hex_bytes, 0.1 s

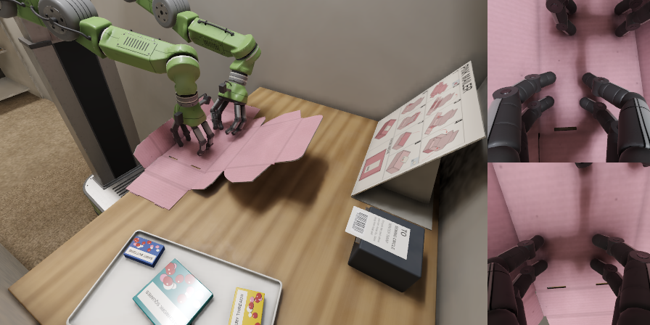R -145 501 619, 0 100 0, 85 0 -53, 59, tips 19 -38 147, 18 37 147, -18 37 147, -18 -38 147. L -51 490 696, -26 85 -46, -85 2 52, 32, tips 18 24 147, 18 -24 147, -18 -28 147, -18 23 146. Base. Camera 1318, 2 68 73, 100 -3 0

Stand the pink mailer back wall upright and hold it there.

7FE7F38188008008008638008008008008008008008008008008008008177F67BA80B8147D0BF5800800800800800800800800800800800800800800800
